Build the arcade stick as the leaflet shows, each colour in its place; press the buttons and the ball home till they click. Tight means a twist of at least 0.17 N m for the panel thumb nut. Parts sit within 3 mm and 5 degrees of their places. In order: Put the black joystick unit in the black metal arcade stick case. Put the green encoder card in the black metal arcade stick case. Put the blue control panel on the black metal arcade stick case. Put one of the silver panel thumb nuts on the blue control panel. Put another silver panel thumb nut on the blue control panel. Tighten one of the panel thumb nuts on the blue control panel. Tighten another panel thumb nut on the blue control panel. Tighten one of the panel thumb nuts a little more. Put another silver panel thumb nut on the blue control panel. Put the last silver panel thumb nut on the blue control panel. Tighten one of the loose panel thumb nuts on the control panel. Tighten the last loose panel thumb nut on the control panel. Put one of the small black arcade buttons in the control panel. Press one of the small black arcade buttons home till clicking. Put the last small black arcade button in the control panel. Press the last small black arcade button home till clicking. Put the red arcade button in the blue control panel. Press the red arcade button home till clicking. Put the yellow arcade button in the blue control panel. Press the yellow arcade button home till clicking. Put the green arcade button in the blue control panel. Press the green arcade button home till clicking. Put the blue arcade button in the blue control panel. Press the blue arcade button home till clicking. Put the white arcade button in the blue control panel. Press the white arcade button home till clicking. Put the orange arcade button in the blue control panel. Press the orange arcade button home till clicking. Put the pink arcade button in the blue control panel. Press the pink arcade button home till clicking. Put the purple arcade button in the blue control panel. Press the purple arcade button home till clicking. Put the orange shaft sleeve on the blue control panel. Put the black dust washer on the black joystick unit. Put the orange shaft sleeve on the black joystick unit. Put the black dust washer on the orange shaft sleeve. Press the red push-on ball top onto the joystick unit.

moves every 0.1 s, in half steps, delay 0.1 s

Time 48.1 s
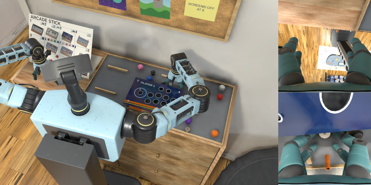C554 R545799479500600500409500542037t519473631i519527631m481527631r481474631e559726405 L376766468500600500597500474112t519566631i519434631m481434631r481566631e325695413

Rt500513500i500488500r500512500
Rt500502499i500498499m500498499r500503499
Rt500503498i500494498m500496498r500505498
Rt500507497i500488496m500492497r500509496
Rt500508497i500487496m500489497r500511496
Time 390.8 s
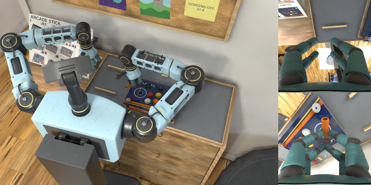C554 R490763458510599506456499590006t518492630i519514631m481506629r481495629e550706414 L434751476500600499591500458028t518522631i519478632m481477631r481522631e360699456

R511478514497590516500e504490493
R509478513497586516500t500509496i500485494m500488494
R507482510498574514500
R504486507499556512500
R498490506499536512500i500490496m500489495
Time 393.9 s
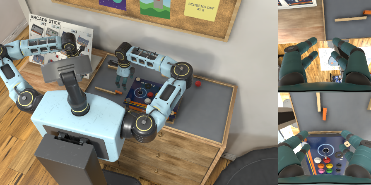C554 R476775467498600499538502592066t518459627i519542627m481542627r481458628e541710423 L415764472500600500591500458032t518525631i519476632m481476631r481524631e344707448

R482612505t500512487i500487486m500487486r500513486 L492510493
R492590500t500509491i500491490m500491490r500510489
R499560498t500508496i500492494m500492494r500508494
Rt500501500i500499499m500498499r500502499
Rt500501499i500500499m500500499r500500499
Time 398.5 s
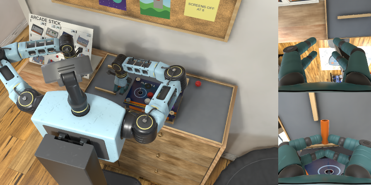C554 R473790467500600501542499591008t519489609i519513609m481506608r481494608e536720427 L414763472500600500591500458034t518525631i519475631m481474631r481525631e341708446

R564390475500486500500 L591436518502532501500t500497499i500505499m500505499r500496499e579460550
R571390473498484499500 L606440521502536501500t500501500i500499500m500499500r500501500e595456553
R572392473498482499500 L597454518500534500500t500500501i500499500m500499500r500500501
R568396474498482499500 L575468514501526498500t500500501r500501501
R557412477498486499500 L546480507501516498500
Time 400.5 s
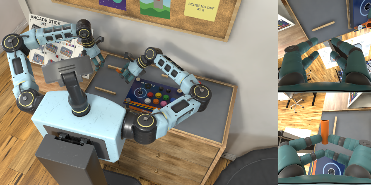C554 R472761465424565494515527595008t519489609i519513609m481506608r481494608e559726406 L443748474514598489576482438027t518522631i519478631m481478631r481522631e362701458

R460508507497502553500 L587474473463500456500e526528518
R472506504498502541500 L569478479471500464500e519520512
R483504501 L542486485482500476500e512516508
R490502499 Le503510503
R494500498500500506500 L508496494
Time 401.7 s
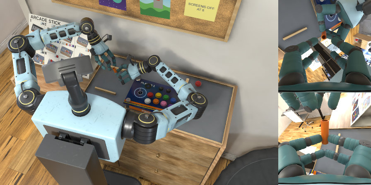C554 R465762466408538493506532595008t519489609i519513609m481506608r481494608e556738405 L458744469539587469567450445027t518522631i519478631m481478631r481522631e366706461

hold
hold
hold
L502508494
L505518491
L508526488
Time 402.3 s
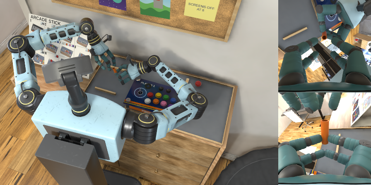C554 R465762466408538493506532595008t519489609i519513609m481506608r481494608e556738405 L458744469539587469567450445027t518522631i519478631m481478631r481522631e365706460

L510530486
L510530486
L510526488
L507518492
hold
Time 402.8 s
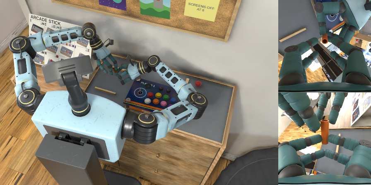C554 R465762466408538493506532595008t519489609i519513609m481506608r481494608e556738405 L460750467538587469567450445027t518522631i519478631m481478631r481522631e366708461

hold
Lt500494500i500504501m500504501r500494500
hold
Lt500494500i500505500m500504500
Lt500494500i500506500m500506500r500494500
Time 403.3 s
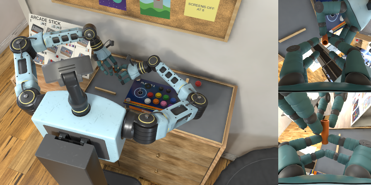C554 R465762466408538493506532595008t519489609i519513609m481506608r481494608e556738405 L461751467539587469567450445019t518517631i519481631m481481631r481518631e366708461

Lt500494500i500506500m500506500r500494500
Lt500494500i500505500m500505500r500494500
Lt500499500i500501500m500506500r500494500
Lm500506500r500494500
Lt500500499m500506500r500494500
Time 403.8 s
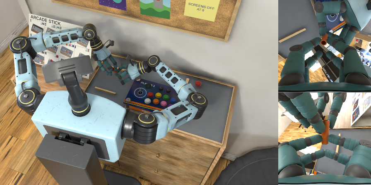C554 R465762466408538493506532595008t519489609i519513609m481506608r481494608e556738405 L461751467539587469567450445011t518512632i519485632m481488631r481510631e366708461

Lm500506500r500495500
Lt500496499i500504499m500502499r500498499
Lt500492497i500510496m500507496r500493496
Lt500489496i500515494m500512493r500488493
Lt500489495i500517493m500513493r500487493
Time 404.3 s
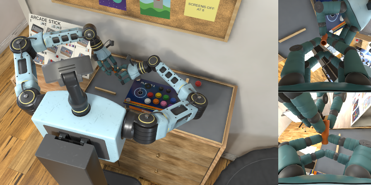C554 R465762466408538493506532595008t519489609i519513609m481506608r481494608e556738405 L461751467539587469567450445009t518511631i519486631m481493631r481505631e366708461

hold
Ri500495497 Lt500490496
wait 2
Rt500501499i500497498m500499499r500501499
Rt500501500i500501500m500501500r500501500
Rt500498500i500502500m500502500r500498500
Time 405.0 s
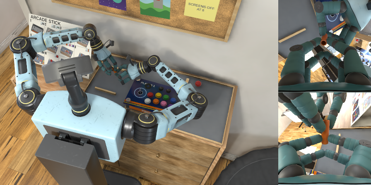C554 R465762466408538493506532595008t519489609i519513609m481507608r481494608e556738405 L461751467539587469567450445008t518510631i519486631m481494630r481505630e366708461

Rt500495500i500504500m500504500r500496500
Rt500489500i500510500m500513500r500486500
Rt500491500
Rt500495500i500503500
hold
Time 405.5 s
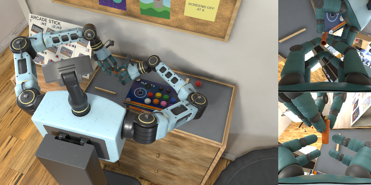C554 R465762466408538493506532595028t519479609i519523610m481518609r481482609e556738405 L461751467539587469567450445008t518510631i519486631m481494630r481505630e366708461

Rt500501500
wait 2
R513494500
R527488500
R544480500
R552476501499500496500
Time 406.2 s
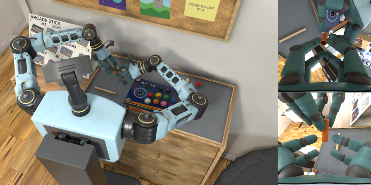C554 R467761466408538493506532595025t519479609i519521609m481521609r481479609e557738404 L461751467539587469567450445008t518510631i519486631m481494630r481505630e366708461

R551478496501500482500
R548484493502500463500e516448496 L497500497502500501500
R539488488503498447500 L482498503507500506500
R535492487504500437500 L464498508513500514500
R533492487504500430500 L436498519523500528500
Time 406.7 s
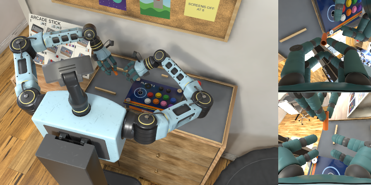C554 R477758466416554494511529595025t519479609i519521609m481521609r481479609e560732402 L460751467537588470567452444008t518510631i519486631m481494630r481505630e366708461

R533494487504500428500 L410498528532500541500
R533494487505500426500 L394498534538500547500
R531494486505500426500 L389498536540500549500
R531494486507500427500e476436531 L403498532535500544500
R531496486507500427500e472432531 L422498525529500538500
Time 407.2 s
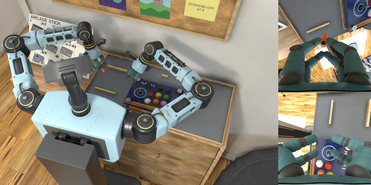C554 R484758463449586496523518596025t519479609i519521609m481521609r481479609e559719405 L442751473514598490576483437008t518510631i519486631m481494630r481505630e362703458

R531496486506500429500e467438534 L450498514520500525500
R529498486504500430500e462444537
R524498488503500440500
R519498491503500455500 L496498499
R510498493502500471500
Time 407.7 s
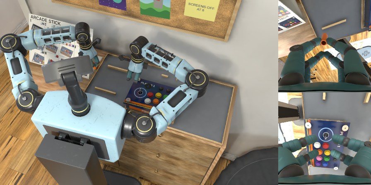C554 R491758461491600499528503596025t519479609i519521609m481521609r481479609e554708411 L434751476501600500577499436008t518510631i519486631m481494630r481505630e360700456

hold
hold
hold
hold
hold
R502484499t500497500i500503500m500503501r500497501 L510486495499500502500
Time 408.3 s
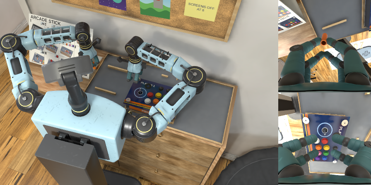C554 R492758461500600500528500596025t519479609i519521609m481521609r481479609e551706413 L434751476500600500577500436008t518510631i519486631m481494630r481505630e360700456

R509472497 L524478490499502502500
R539468488 L559488478501506502500e556482516
R570476481m500501500r500499500 L592508464501512502500e587482523
R602494474 L621526456501516504500
R622510469 L636536450501518504500t500491496i500517492
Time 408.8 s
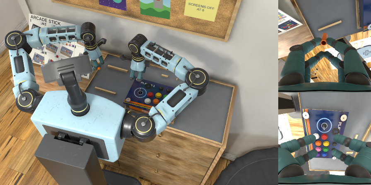C554 R497754460500600500528500596031t519476609i519524610m481523609r481477609e554705410 L442750474499600500575501433008t518510631i519486631m481494630r481505630e366697458

R629522467e556520414 L642540450501518504500
R629528467 L641542448503518503500
R629528467 L638542449503518503500
R627528466 L638542449502518501500
R629528467 L638542449502518501500
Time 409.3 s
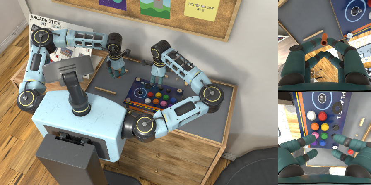C554 R522758454499600500528500596031t519476609i519524610m481523609r481477609e565709393 L469758465495600501566505425008t518511631i519487631m481494630r481505630e393697462

R628528469 L634540450502516501500
R626528468 L613536456502514501500
R620528469 L585528467502510501500
R599522475 L550516479502508499500
R573516480 L524508488
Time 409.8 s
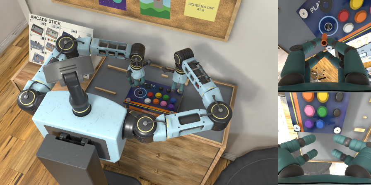C554 R547764449499600500528500596031t519476609i519524610m481523609r481477609e570714377 L492765457493600502559506419008t518511631i519487631m481494630r481505630e418702457

R541508487
hold
R507500498
hold
hold
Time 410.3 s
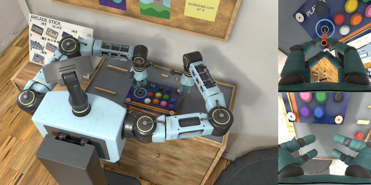C554 R555766447500600500528500596031t519476609i519524610m481523609r481477609e571716372 L494765456493600503558506418008t518511631i519487631m481494630r481505630e421703455

hold
L496498499
hold
R494498498 L494498500
R494498500 L494498500
L494498500
hold
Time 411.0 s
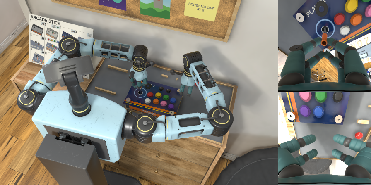C554 R555766447500600500528500596031t519476609i519524610m481523609r481477609e571716372 L494765456494600503558506418008t518511631i519487631m481494630r481505630e421703456

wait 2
L498500499
L498502501
L498512501
L498522499500498500500
L499528498500494500500
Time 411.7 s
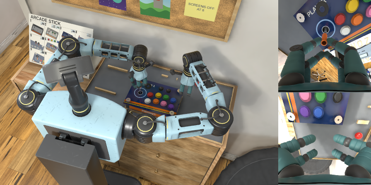C554 R554766447500600500528500596031t519476609i519524610m481523609r481477609e571716372 L494766457494600503558506418008t518511631i519487631m481494630r481505630e421704456

L499526498500488500500
L499520496500474500500
L500514494500462500500
L502510492500454500500
L502506492500450500500
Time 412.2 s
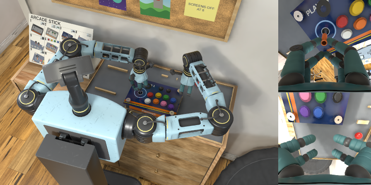C554 R554766447500600500528500596031t519476609i519524610m481523609r481477609e571716372 L494770457493600502566506425008t518511631i519487631m481494630r481505630e422706456

L504504495500448500500
L504504495501448498500e512496493
L503506497501454498500
L501510496501462498500
L499522498500476500500
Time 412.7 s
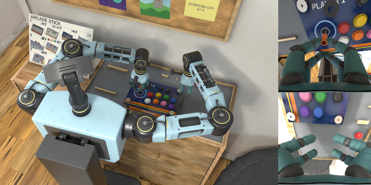C554 R554766447500600500528500596031t519476609i519524610m481523609r481477609e571716372 L495772456493600500587506451008t518511631i519487631m481494630r481505630e423706455

L499534498
L497542497
L497544497
L496538499
L496528499
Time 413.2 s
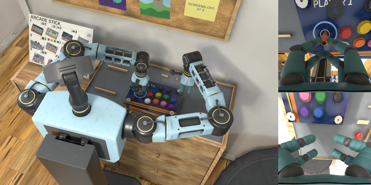C554 R554766447500600500528500596031t519476609i519524610m481523609r481477609e571716373 L496778455493600499592506460008t518511631i519487631m481494630r481505630e424708455

L496516499
hold
hold
hold
hold
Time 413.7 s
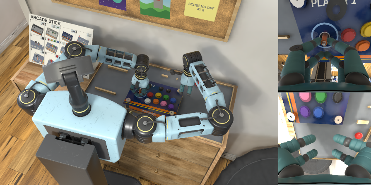C554 R554766447500600500528500596031t519476609i519524610m481523609r481477609e571716372 L496782456493600499592506460008t518511631i519487631m481494630r481505630e424710455

hold
Lt500493497i500512495m500509495r500491495
Lt500497500i500504499m500503499r500497499
Lt500501500i500499500m500499500r500501500
Lt500503500i500497500m500497500r500503500
Lt500505500i500495500m500495500r500505500
Lt500510499i500489499m500488500r500513500
Lt500507500i500493500r500513501
Li500498500
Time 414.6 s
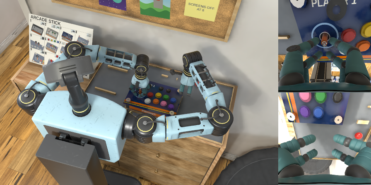C554 R554766447500600500528500596031t519476609i519524610m481523609r481477609e571716373 L496782456493600499592506460024t518519631i519479631m481485631r481514631e424710455

Lr500505500
hold
Lm500499501
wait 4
L499500498
hold
hold
hold
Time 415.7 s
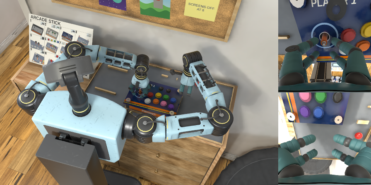C554 R554766447500600500528500596031t519476609i519524610m481523609r481477609e571716372 L496782455493600499592506460026t518522631i519479631m481479632r481521631e425710455

R494480500500498500500t500498500i500502500m500502500r500498500 L497480497t500502500i500497500m500497500r500503500
R486468504500492500500 L497460497
R463472520500470500500i500501500e495482530 L492432500
R435488537500444500500 L479416500i500499500
R409512553500424500500 L446424507501500498500
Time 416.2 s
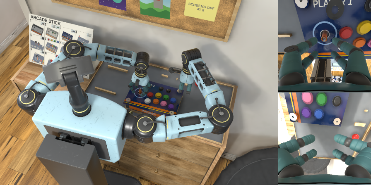C554 R552763449500600500520500598034t519475609i519525610m481525609r481475609e571715374 L496776455493600499592506460031t518523631i519476631m481477632r481523631e424708455

R396530561500414500500 L408442515
R390542563500410500500 L375466522501498498500
R389546565500408500500 L357482525499500498500
R387548565502406501500 L349492524499500498500
R390548563502406501500 L347496524499500498500
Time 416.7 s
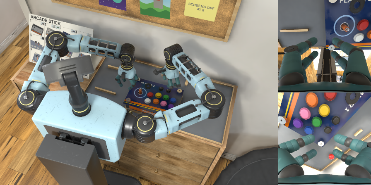C554 R533769461500600499465501593034t519475609i519525610m481525609r481475609e567714390 L477767459495600500592504461031t518524631i519476631m481476632r481524631e407700461

R392548564502406501500e446510597 L347498524501500498500e348492505
R395546561502410501500e442510591 L347498524499500498500e348496493
R410538551502426501500 L347500524499500498500
R430530538502444501500 L347498524499500498500
R458518523502466501500 L347500524499500498500
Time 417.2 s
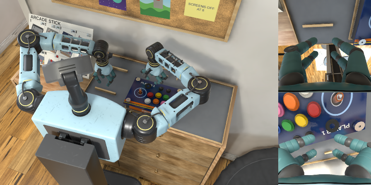C554 R514777472500600499419501559034t519475609i519525610m481525609r481475609e557715408 L449766464498600500592502461031t518524631i519476631m481476632r481524631e377699462

R478508510 L354498522501500498500
R491502502502492501500 L378500518
L407500512500500500500
L441500508
hold
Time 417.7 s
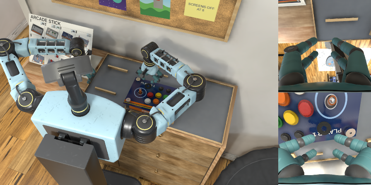C554 R509779475500600500413501549034t519475609i519525610m481525609r481475609e554717412 L425766468501600500592500461031t518524631i519476631m481476632r481524631e351703453

R502500499
L496500499
hold
hold
hold
hold
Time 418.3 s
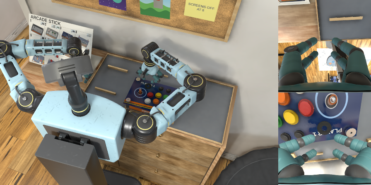C554 R510779475500600500413500549034t519475609i519525610m481525609r481475609e554717412 L422766469500600500592500461031t518524631i519476631m481476632r481524631e348704451

L501500496
R503500497 L503500497
hold
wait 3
R499510498
R499524498
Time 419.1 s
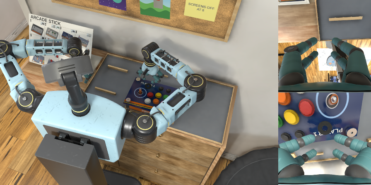C554 R510779475500600500413500549034t519475609i519525610m481525609r481475609e554717412 L423766469500600500592500461031t518524631i519476631m481476632r481524631e348704451

R499542498
R501554498
R501550498
R501540496
R501524496
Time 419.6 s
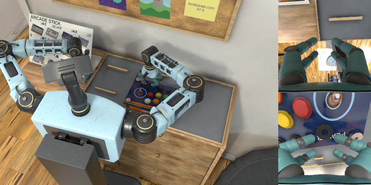C554 R510787475500600499413501549034t519475609i519525610m481525609r481475609e553720413 L423766469500600500592500461031t518524631i519476631m481476632r481524631e348704451

hold
hold
hold
hold
Rt500505500i500496500m500495500r500505500
hold
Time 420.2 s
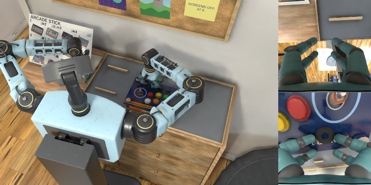C554 R510790475500600500413500549034t519475609i519525610m481525609r481475609e553721413 L423766469500600500592500461031t518524631i519476631m481476632r481524631e348704451

Rt500505500i500496500
Rt500505500i500495500m500495500r500505500
Rt500505500i500495500m500495500r500505500
Rt500505500i500495500m500495500r500505500
Rt500500499i500499499m500495500r500505500
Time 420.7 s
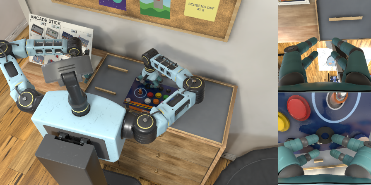C554 R510790475500600500413500549023t519482610i519521610m481518609r481482609e553721413 L423766469500600500592500461031t518524631i519476631m481476632r481524631e348704451

R499502498m500495500r500505500
Rm500495500r500505500
Rm500495500r500505500
R501500498m500495500r500505500
R501502498m500495500r500505500
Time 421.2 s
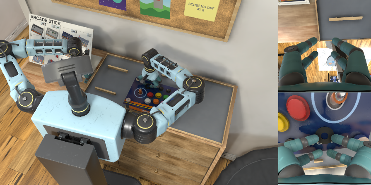C554 R510790475500600500413500549022t519482608i519520610m481511609r481489609e553721413 L423766469500600500592500461031t518524631i519476631m481476632r481524631e348704451

Rm500495500r500505500
Rt500501500i500497499m500499499r500501499
Rt500502499i500495497m500498497r500502497
hold
Rt500502500i500495498m500497498r500503498
